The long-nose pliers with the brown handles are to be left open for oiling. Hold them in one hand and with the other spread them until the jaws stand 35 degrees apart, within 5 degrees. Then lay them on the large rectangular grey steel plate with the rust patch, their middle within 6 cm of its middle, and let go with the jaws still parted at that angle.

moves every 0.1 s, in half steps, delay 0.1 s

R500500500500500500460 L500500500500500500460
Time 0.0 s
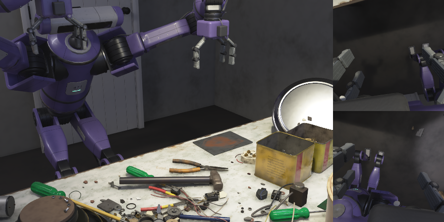C520 R414552531500600500416500446128e342531514 L539577578500600500416500446128e532546657

R507506493502500496460 L495502487500498500460
R516514480505502493460e501522488 L488508466500492500460
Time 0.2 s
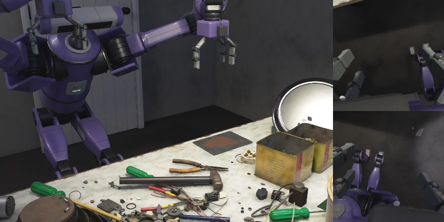C520 R415552531501600500416500446128e342531514 L539577578500600500416500446128e532546657

R528526465506504487500e498534484 L481514439500488500500e506494450
R540536452508504481460e489536487 L475518421500484500460
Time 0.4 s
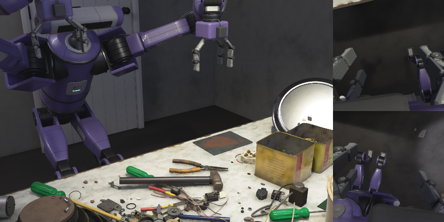C520 R417554528504600502415505447114e342533513 L537578574500600500418500443113e532545654

R542540449511504479460e485534490 L472520412500482500460
R545540447511504479460e485530492 L470518412500480500460
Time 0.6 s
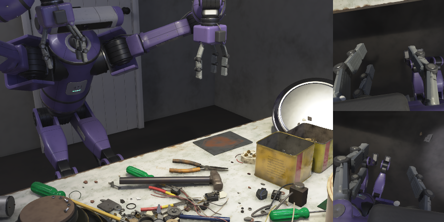C520 R423559521514599507415515449088e340539510 L533581562500600501423500436067e533544642

R545538447511504479460 L470518410498480500467
R545538447509504477460 L470520410498482500500
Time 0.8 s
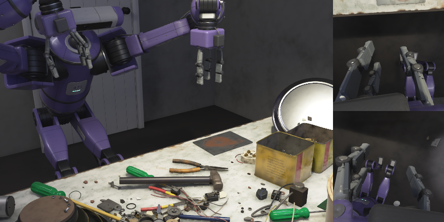C520 R428564515521597511416524451071e339542510 L530583552500600500428500430035e532543633

R545540447509504477469 L470520412498482500500
R545538447511506477500 L470518412498482500500
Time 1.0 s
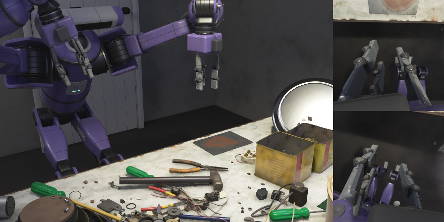C520 R431567511528595513417530453043e339543509 L527585544500600501432500427034e531543628

R546538449511506477500 L472518410500480500500e476494417
R545538447509504477500 L470518410498480500500e472494416
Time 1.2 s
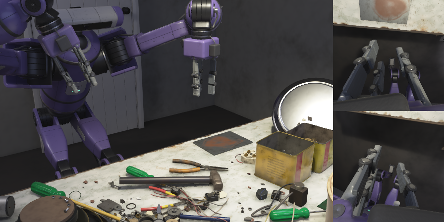C520 R436571505536592517419539456040e338547508 L524587534499600501437500422034e529543619

R545538447509504477500 L470518410498482498500e467500418
R544538449511506477500 L472520412498482498500e463504417
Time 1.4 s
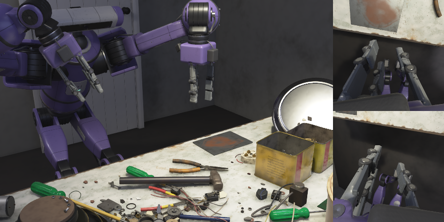C520 R442576497545587520423549460040e338551507 L520589522500600501445500417034e524542604

R547540447511506479500 L472522410498480500500e458506414
R547538447509504479500 L470522412498480500500
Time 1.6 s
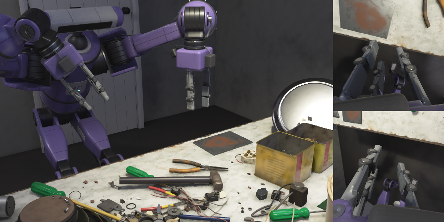C520 R446580493551583522425555463040e339553506 L518591514500600501450500414034e522542600

R540532454508504481500 L472526414498482498500
R530526465506504485500 L472530414498482498500
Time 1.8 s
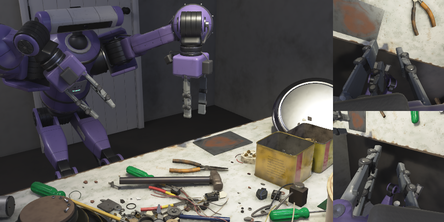C520 R451584487557579524429562466040e340556505 L514594505499600501456500410034e516543590

R518514480503502488500 L473542418498482500500
R507506493 L476554427498486500500
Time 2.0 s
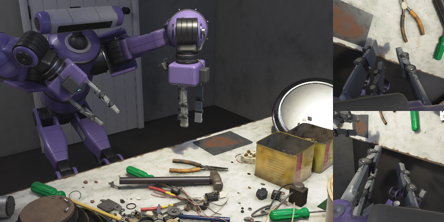C520 R454587484562574526433567468040e342560504 L510599493499600501464500407034e506548576

L484556448498490500500
L491550471498494498500
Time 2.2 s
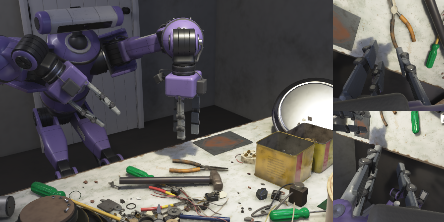C520 R454587484562574526433567468040e342560504 L508605487499600501468500405034e501553570

L499534488
hold
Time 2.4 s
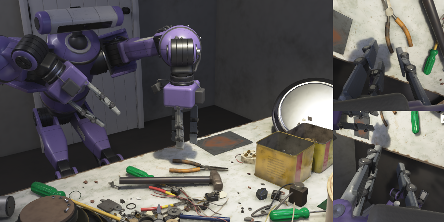C520 R454587484562574525433567468040e342560504 L508609485500600501469501405034e500554569

hold
hold
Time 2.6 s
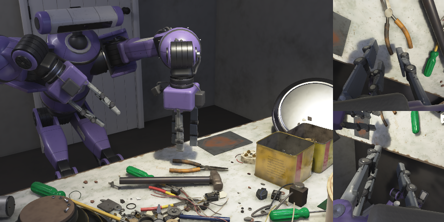C520 R454587484562574525433567468040e342560504 L508610485500600500469500405034e500555569

hold
hold
hold
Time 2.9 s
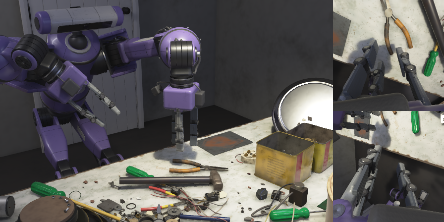C520 R454587484562574525433567468040e342560504 L508610485500600500469500405034e500555569

hold
L502500500
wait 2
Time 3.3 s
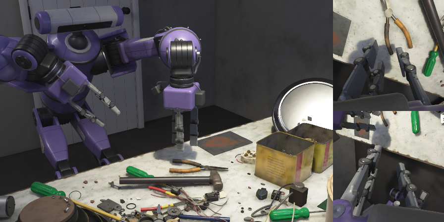C520 R454587484562574525433567468040e342560504 L508610485500600500469500405034e500555569

L500504500
L502520500500498500500
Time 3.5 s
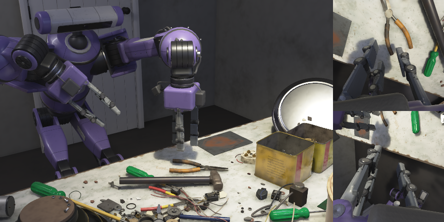C520 R454587484562574525433567468040e342560504 L508610485500600500469500405034e500555569

L504538500e507510505
L504546500
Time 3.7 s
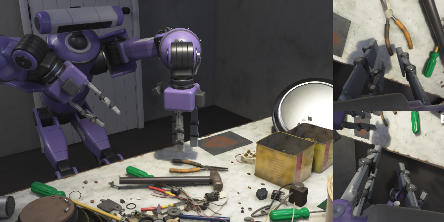C520 R454587484562574525433567468040e342560504 L508613485500600500470500405034e501556569

L502544500
L500536500
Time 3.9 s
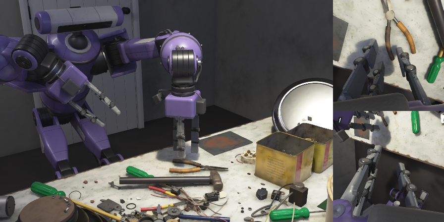C520 R454587484562574525433567468040e342560504 L509618485500600500470500405034e502559569

L500526500
L500514500
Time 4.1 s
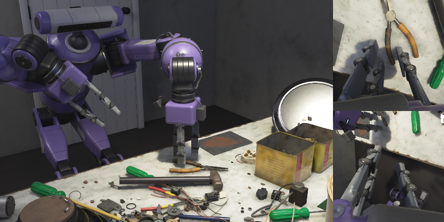C520 R454587484562574525433567468040e342560504 L509621485500600500470500405034e502560569

hold
hold
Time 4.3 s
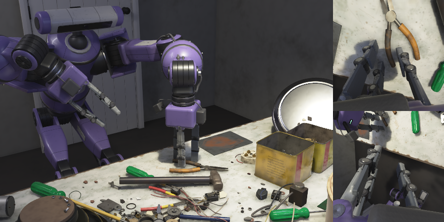C520 R454587484562574525433567468040e342560504 L509622485500600500470500405034e502560569

hold
L500502500500500500466
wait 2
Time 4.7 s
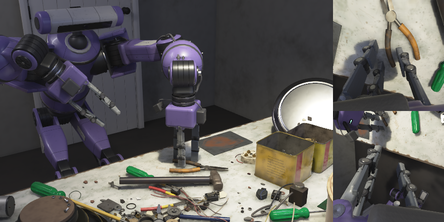C520 R454587484562574525433567468040e342560504 L509622485500600500470500405034e502560569

hold
hold
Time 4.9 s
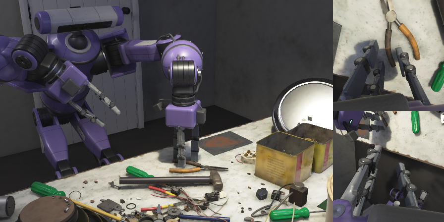C520 R454587484562574525433567468040e342560504 L509622485500600500470500405028e502560569

hold
hold
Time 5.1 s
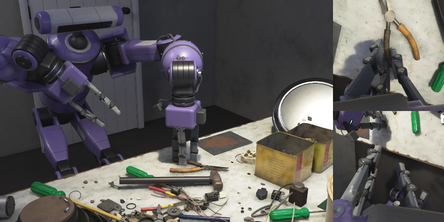C520 R454587484562574525433567468040e342560504 L509623485500600500470500405009e502560569

hold
L502492500
L504478502500502500500
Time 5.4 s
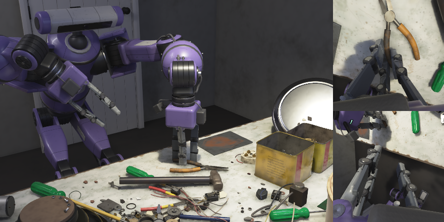C520 R454587484562574525433567468040e342560504 L509623485500600500470500405009e502560569

L507456509500506500500
L512434516500512500500
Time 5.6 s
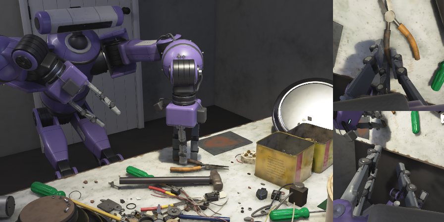C520 R454587484562574525433567468040e342560504 L509621485500600500469500405009e502560570

L521430523500518500500
L532442536500526500500e526464535
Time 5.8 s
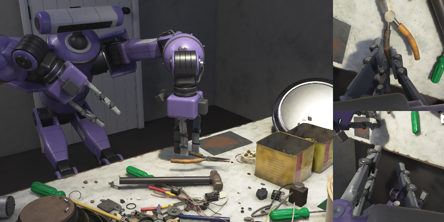C520 R454587484562574525433567468040e342560504 L511612488500600500464500407009e504555572

R511502507e502492500 L539462545500534500500
R530504520502502496500 L543480547500536500500
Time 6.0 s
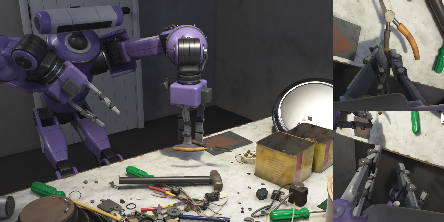C520 R454587484562574525433567468040e342560504 L514607491500600500456500410009e506553575

R551508530505502495500 L541494545500534500500
R568514540505502493500 L541502545500534500500
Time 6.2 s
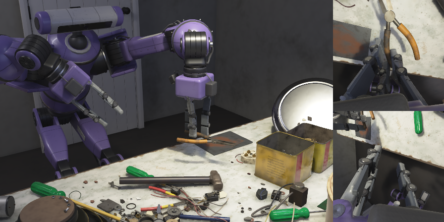C520 R457587486563573526434568469040e343559503 L518605496500600500444500417009e511551580

R577514547503502488500 L541504545502536500500
R579514550503502488500 L541502545500536500500
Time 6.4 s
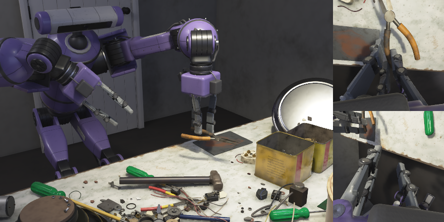C520 R467589491566570527436571471040e348562502 L524605502500600500431500428009e517551587

R579516550505502489500e543510491 L541502545500534500500e531498544
R581516550505502489500e547510492 L543504547500534500500e529494544
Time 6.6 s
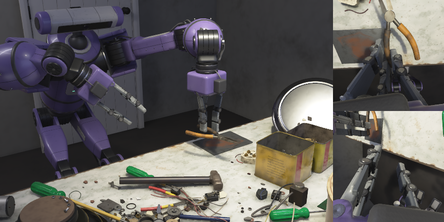C520 R473590495568568527438573472040e351563501 L527605506500600500424500435009e519552590

R579514550505502489500e547510493 L541502545500534500500
R579514550505502489500 L541502545500534500500
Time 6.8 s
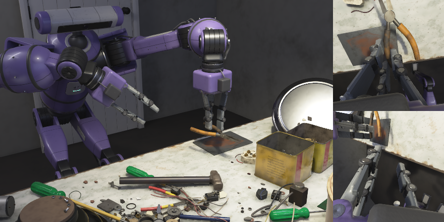C520 R485592502572563528442577475040e359564500 L533606512500600500414500449009e524551597

R579514548505504489500 L541502545500534500500
R579518548505504489500 L541504547502534500500
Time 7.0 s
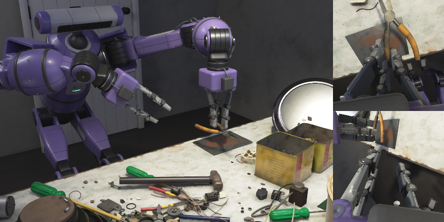C520 R493594508575560529445580477040e365566499 L538606518500600500408500461009e526552602

R579518548505502489500 L541502545502536500500
R579520546505502491500e562510503 L541502545500534500500
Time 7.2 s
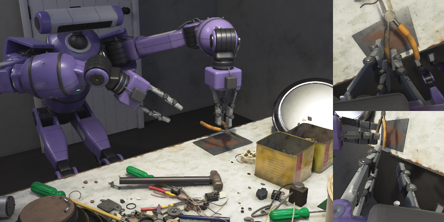C520 R500595512577557529447582479040e369567499 L541607521500600500405500470009e527552604

R579524544503502492500e568510506 L535502540500530500500
R580526542503502492500e570516508 L528500532500524500500
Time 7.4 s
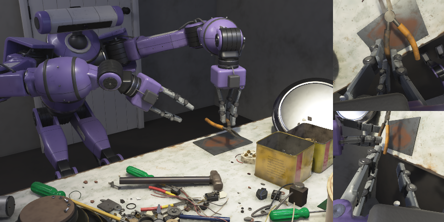C520 R511598518579553530450585481040e380569500 L547607528500600500401500486009e530553611

R571530533 L518500518500514500500
R554526522500502496500 L507498507500506500500
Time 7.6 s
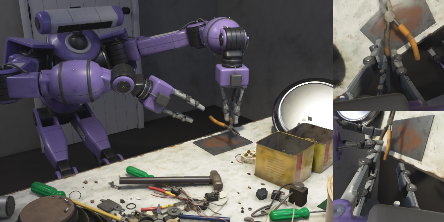C520 R520601523580551531452586483040e387571501 L550607531500600500400500494009e531553612

R531516512
R512508503 L498498500
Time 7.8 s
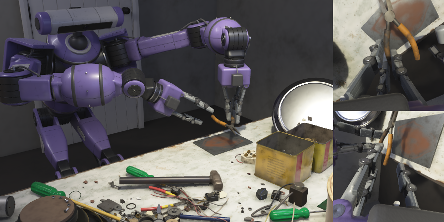C520 R525604525581550530453587483040e391573502 L550607531500600500400500496009e531553613

hold
hold
